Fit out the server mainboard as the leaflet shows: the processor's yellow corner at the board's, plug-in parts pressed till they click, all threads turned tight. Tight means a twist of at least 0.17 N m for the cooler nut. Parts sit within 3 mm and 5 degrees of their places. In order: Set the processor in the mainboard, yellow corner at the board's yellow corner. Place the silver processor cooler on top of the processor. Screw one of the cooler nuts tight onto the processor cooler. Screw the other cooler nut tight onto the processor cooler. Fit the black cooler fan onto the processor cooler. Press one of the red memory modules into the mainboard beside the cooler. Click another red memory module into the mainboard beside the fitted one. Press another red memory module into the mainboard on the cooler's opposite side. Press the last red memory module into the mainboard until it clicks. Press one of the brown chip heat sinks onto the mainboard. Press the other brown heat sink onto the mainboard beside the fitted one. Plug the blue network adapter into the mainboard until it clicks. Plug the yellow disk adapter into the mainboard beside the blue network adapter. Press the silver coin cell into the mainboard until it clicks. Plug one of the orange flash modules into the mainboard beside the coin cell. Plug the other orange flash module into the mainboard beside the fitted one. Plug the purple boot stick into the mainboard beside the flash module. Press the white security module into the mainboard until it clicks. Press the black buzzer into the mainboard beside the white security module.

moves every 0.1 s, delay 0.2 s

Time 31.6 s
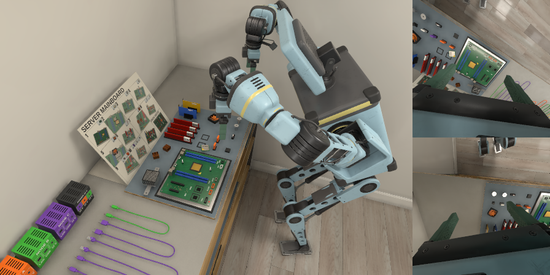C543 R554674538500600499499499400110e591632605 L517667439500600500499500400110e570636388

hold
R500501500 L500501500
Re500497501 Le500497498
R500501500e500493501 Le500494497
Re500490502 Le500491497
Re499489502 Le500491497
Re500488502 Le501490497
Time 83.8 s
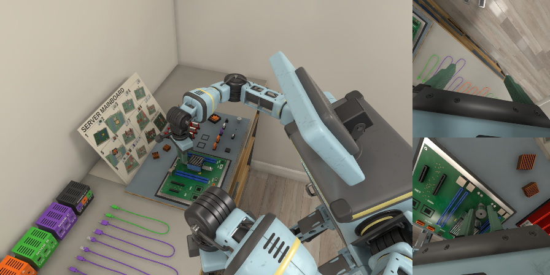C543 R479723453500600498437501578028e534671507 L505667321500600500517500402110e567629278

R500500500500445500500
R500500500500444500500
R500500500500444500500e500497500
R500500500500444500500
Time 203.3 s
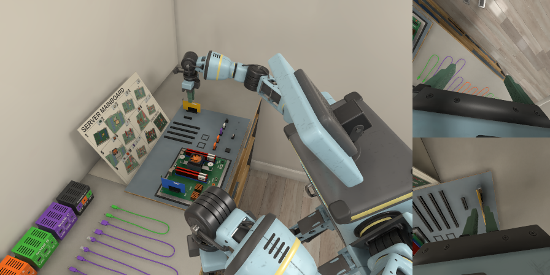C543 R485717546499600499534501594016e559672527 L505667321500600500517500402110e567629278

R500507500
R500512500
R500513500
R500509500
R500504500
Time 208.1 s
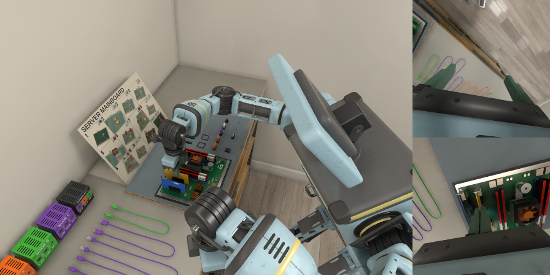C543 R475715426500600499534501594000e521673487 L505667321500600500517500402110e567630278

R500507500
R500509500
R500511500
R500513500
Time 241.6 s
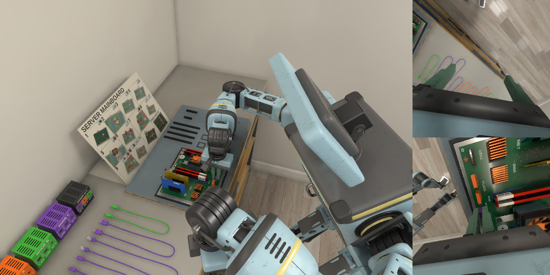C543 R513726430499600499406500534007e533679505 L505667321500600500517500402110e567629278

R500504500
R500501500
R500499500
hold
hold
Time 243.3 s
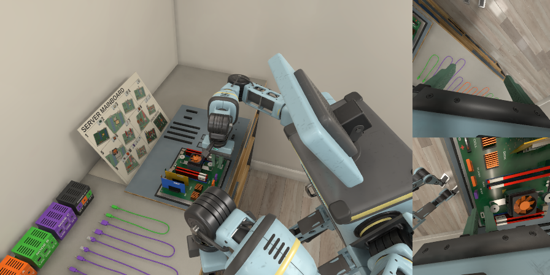C543 R515717438500600499406501534015e538674511 L505667320500600500517500402110e567629278

R508500558
R508500557
R508500557
R508500558
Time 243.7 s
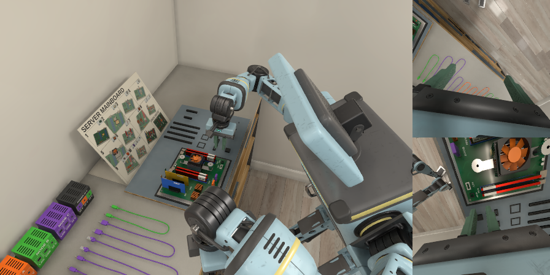C543 R519716465500600499406501533021e559672527 L505667321500600500517500402110e567629278

R508500558
R508500558e546494508
R507500555e540498505
R507502551
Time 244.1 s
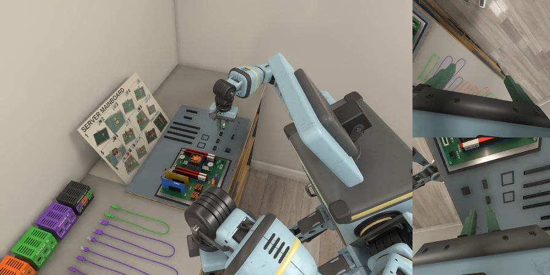C543 R523716491500600499406501534021e583668534 L505667321500600500517500402110e567629278

R506510542
R504520529
R502524517
R500521507
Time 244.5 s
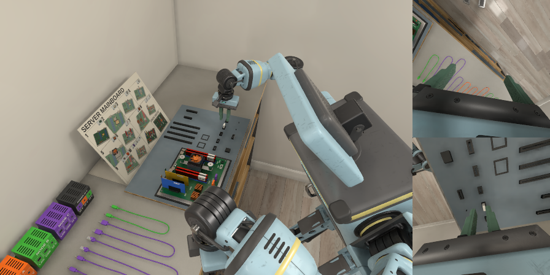C543 R526719512500600499406500533021e598667535 L505667321500600500517500402110e567629278

R500514501
hold
hold
hold
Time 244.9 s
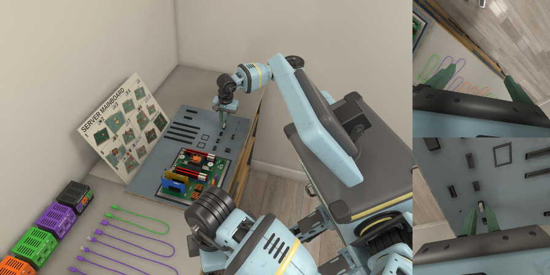C543 R526727515500600499406500533021e600666535 L505667321500600500517500402110e567629278

R500503500500501501500
R500507500
R500511500
R500513500
R499510500
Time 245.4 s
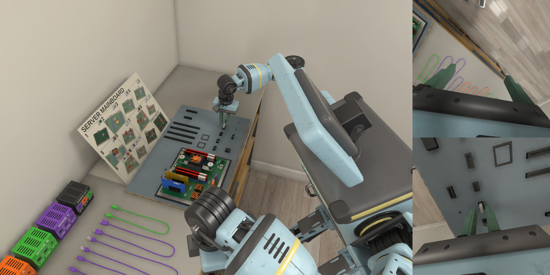C543 R526728515499600500406499534021e600666535 L505667321500600500517500402110e567629278

R499504500
hold
R501500500500500500479
hold
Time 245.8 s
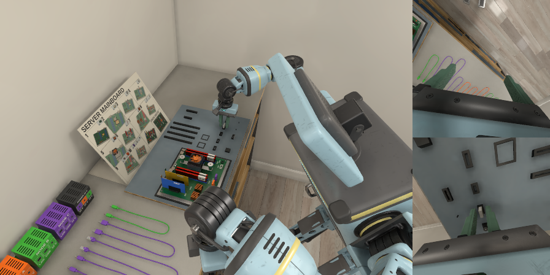C543 R526732515499600500406499534021e599666535 L505667321500600500517500402110e567629278

R500500500
hold
hold
hold
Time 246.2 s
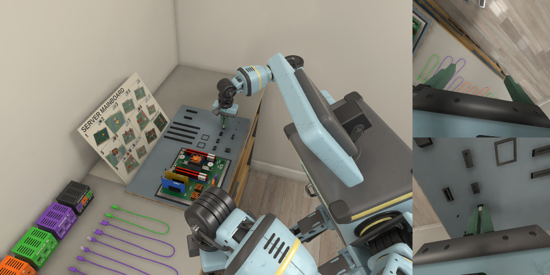C543 R526732515499600500406499534006e600666535 L505667321500600500517500402110e567629278

R500493500
R500486497
R498481482e494503500
R497480466e485505500
R495485451e475506500
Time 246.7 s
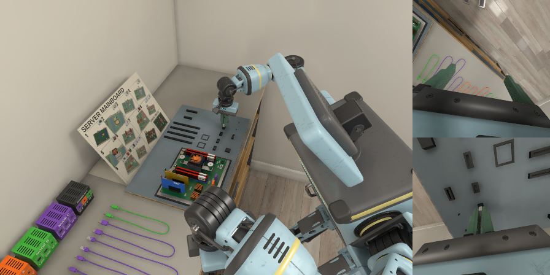C543 R526729514499600500406499534006e600666535 L505667321500600500517500402110e567629278

R494493441e463508498
R495498437
R495499436
R495501436
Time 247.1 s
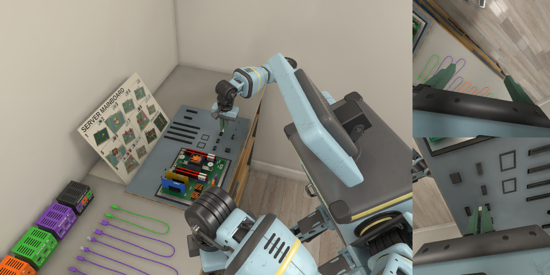C543 R524723494499600500406499534006e589669535 L505667321500600500517500402110e567629278

R494501437
R494501441
R495501448
R497504463e466505479
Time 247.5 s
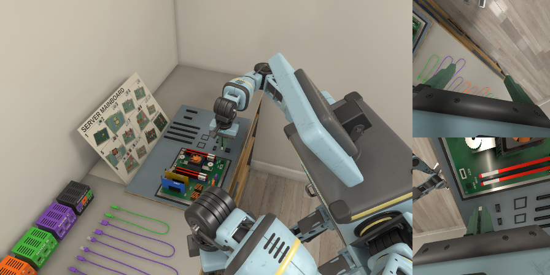C543 R521723466500600500406500534006e565672529 L505667321500600500517500402110e567629278

R499507480e483502489
R500505492
hold
hold
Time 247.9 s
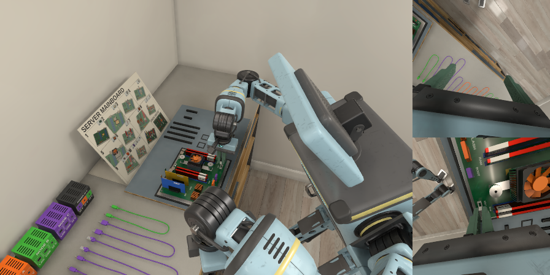C543 R519725449500600500406500534006e549675520 L505667321500600500517500402110e567629278

hold
R500502500
R500504500
R500504500
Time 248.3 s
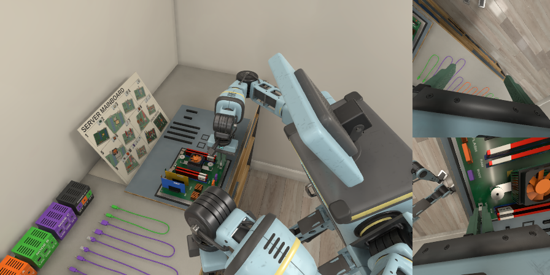C543 R519725448500600499406500534006e548675520 L505667321500600500517500402110e567629278

R500504500
R500506500
R500508500
R500508501
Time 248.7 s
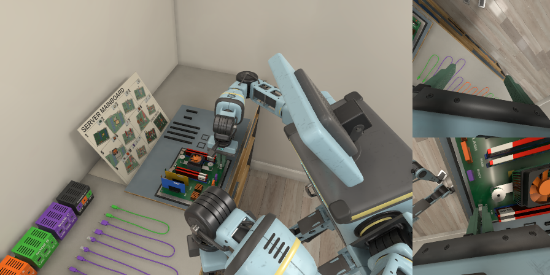C543 R520727448500600499406500534006e548676520 L505667321500600500517500402110e567629278

R500509500
R500508500
R500508500
R500506500
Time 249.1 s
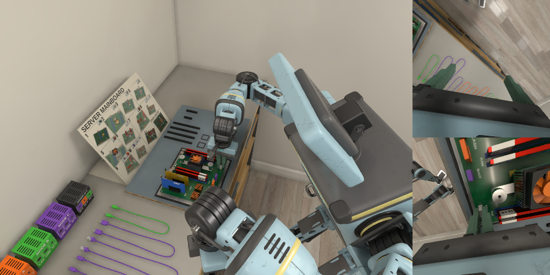C543 R520728448500600499406500534006e548677520 L505667321500600500517500402110e567629278

R500503500
R500501500
R500499500
hold
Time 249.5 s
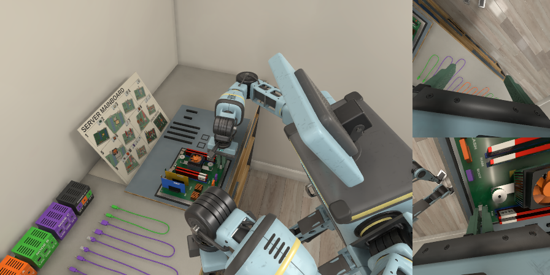C543 R520728448500600499406500534006e548677520 L505667321500600500517500402110e567629278

hold
R499499500500499500510
R500499500500499500507
hold
hold
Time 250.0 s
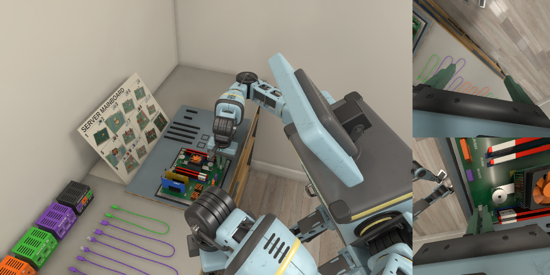C543 R519728448500600499406500534014e548677520 L505667321500600500517500402110e567629278

R500495501
R500487503
R501483511
R503483523
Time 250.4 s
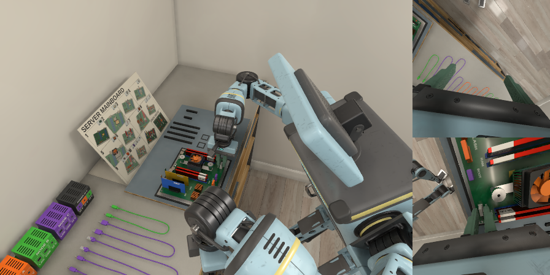C543 R519726448500600499406500533013e548676520 L505667321500600500517500402110e567629278

R505488538500500500514
R506495550
R507499556
R507500558
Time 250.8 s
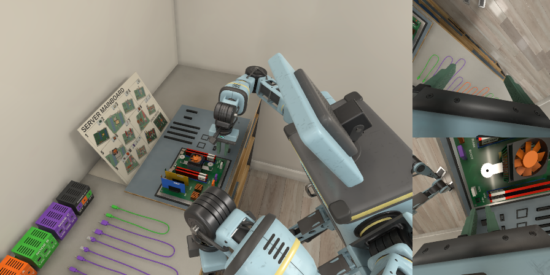C543 R521720461499600499406500533026e558673526 L505667321500600500517500402110e567629278

R507500558
R507500557e547493508
R507500558e545495505
R507500557e539496502
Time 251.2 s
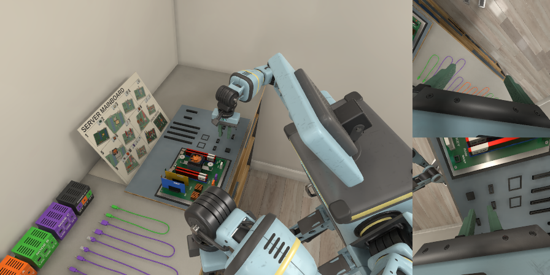C543 R524720487499600499406500533027e583669534 L505667321500600500517500402110e567629278

R507501557e533496500
R507500556e528497499
R506505549e520499499
R505515537
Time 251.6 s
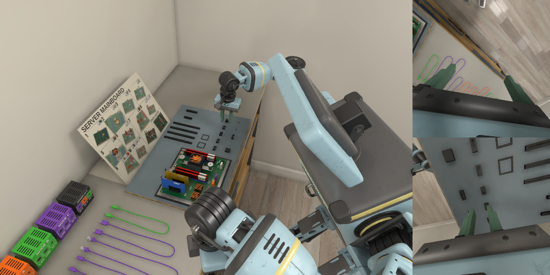C543 R528720512499600499406500534027e600667535 L505667321500600500517500402110e567630278

R502520522
R501518509
R500512502
R500506500
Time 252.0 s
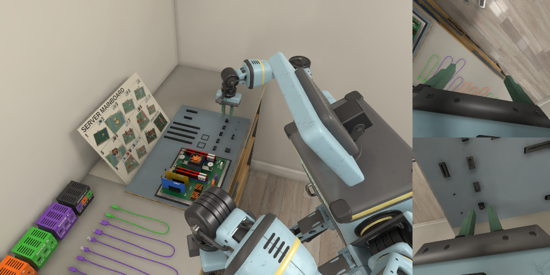C543 R530726526499600499406499533027e607666535 L505667321500600500517500402110e567629278

hold
hold
hold
R500503500
R500506500500501500500
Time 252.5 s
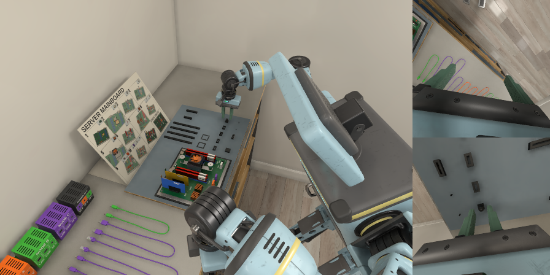C543 R530729527499600500406499533027e606666535 L505667321500600500517500402110e567629278

R500509500
R500510500
R500506500
R500503500
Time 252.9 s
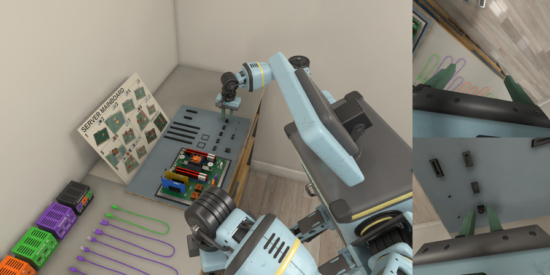C543 R530732527499600500406499534027e606666535 L505667321500600500517500402110e567629278

hold
hold
R500500500500500500473
hold
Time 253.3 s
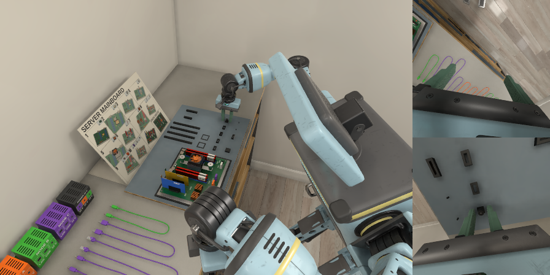C543 R530733527499600500406499534027e606666535 L505667321500600500517500402110e567629278

hold
hold
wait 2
R500494500
R500487498
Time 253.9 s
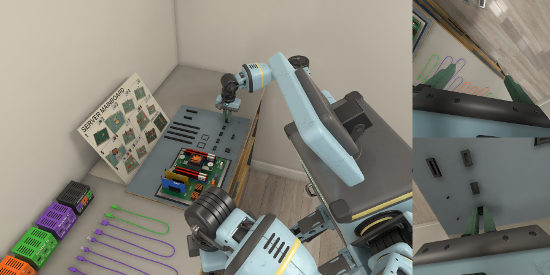C543 R530733527499600500406499534012e606666535 L505667321500600500517500402110e567629278

R499481489
R497478478
R495485461e487505501
R494494448e478507501
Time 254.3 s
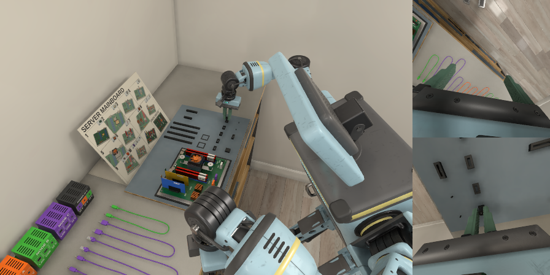C543 R530729526499600500406499534012e606665535 L505667321500600500517500402110e567629278

R493499442
R493500440
R493500440
R493500440
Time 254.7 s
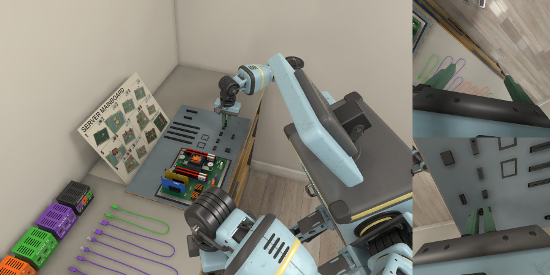C543 R527724504499600500406499534012e597667535 L505667321500600500517500402110e567629278

R493501439
R493501441
R493500445
R494501452e452506479
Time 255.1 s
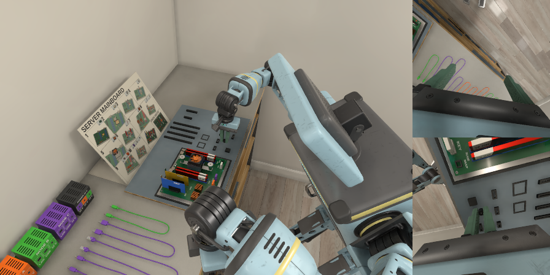C543 R524724480500600500406500534012e577670533 L505666321500600500517500402110e567629278

R497505467
R498507482
hold
R500502499
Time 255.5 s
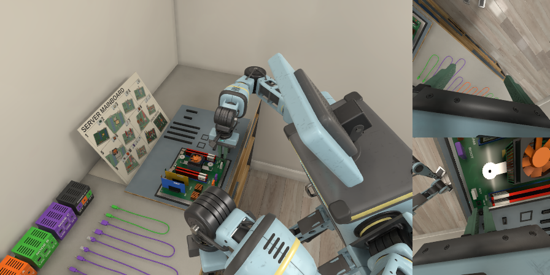C543 R521725457500600500406500534012e556674525 L505667321500600500517500402110e567629278

hold
R500500500
hold
R500501500
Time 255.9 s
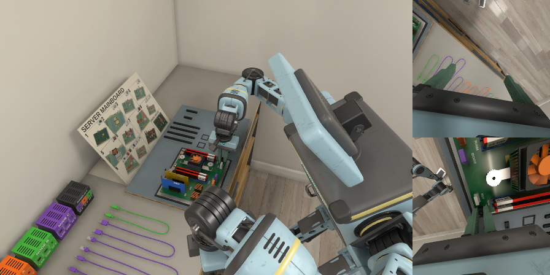C543 R521727455500600499406500534012e555674524 L505667321500600500517500402110e567629278

R500503500
R500505500
R500505500
R500506500
R500507500
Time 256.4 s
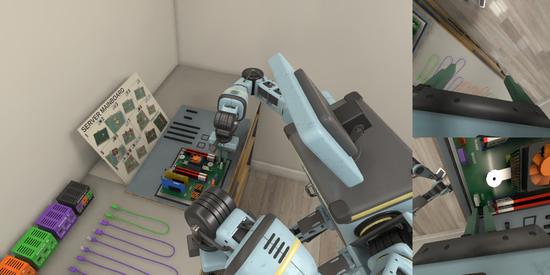C543 R521727455500600499406500534012e555675524 L505667321500600500517500402110e567629278

R500508500500499500500
R500509500
R500511500
R500512500
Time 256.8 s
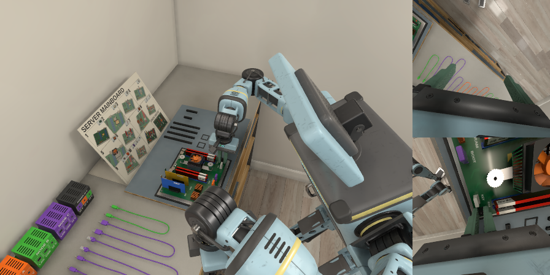C543 R521729455499600500406499534012e555675524 L505666321500600500517500402110e567629278

R500509500
R500505500
R500502500
R500499499
R499498499
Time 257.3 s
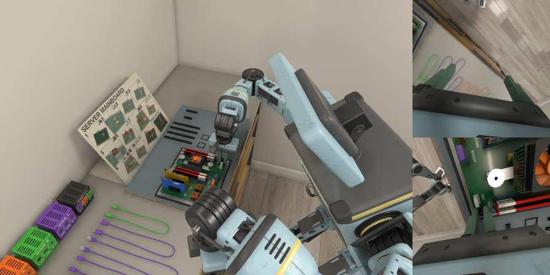C543 R521729455499600500406499534012e555675524 L505667321500600500517500402110e567630278

hold
hold
R500500500500500500500
hold
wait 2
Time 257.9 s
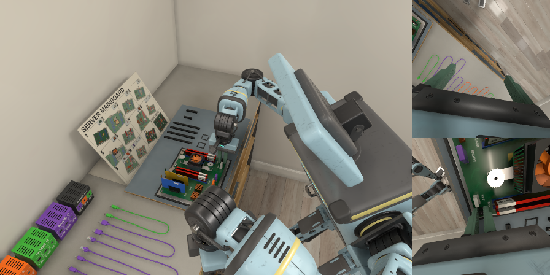C543 R521729455500600500406500534012e555675524 L505666321500600500517500402110e567629278

R500500500500500500510
R500500500500500500508
hold
hold
R500499500
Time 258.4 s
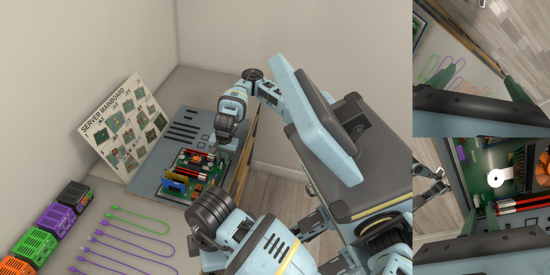C543 R521729455500600500406500534020e555675524 L505667321500600500517500402110e567629278

R500491500
R500480500
R499465505
R499453511500500500540
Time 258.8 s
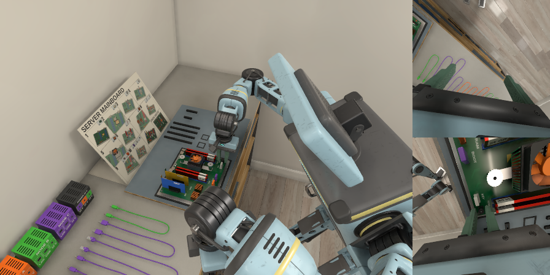C543 R521727455500600500406500534020e555675524 L505667321500600500517500402110e567629278

R500454523
R500461536
R500475548
R500490555
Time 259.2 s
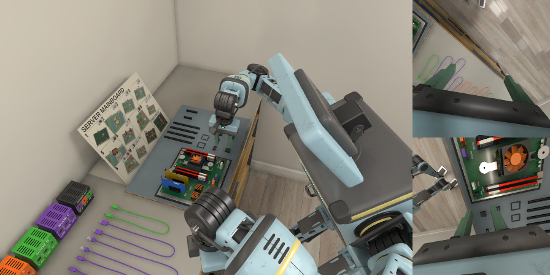C543 R521710460500600499406500533039e558670526 L505667321500600500517500402110e567629278

R500498557
R500500553
R500504538
R500507522
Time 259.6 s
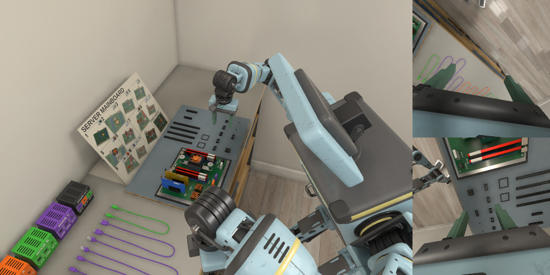C543 R521703486500600499406500533060e577669533 L505667321500600500517500402110e567629278

R500506509
hold
R500500500
R500500500
